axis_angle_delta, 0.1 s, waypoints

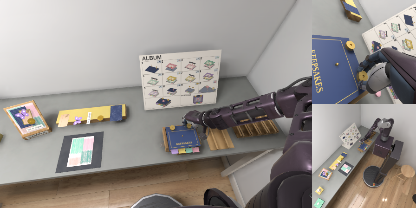R 414 -253 928, 0 0 -100, 87 49 0, 15, tips 5 25 103, 22 49 104, 7 57 106, -9 36 47, -18 35 43. Base. Camera 121 -21 1575, 57 -14 -81, -24 -97 0

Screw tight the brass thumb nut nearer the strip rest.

position: 0.1 0.0 0.0; rotation: -0.07 0.12 -0.99 0.3; gripper: 2.1; thumb: 0.1 -0.4 0.0; index: 0.0 0.5 0.0; middle: 0.2 0.4 0.0; ring: 0.1 -0.1 0.0; little: 0.1 -0.1 0.0
base: 0.0 -0.1 0.0
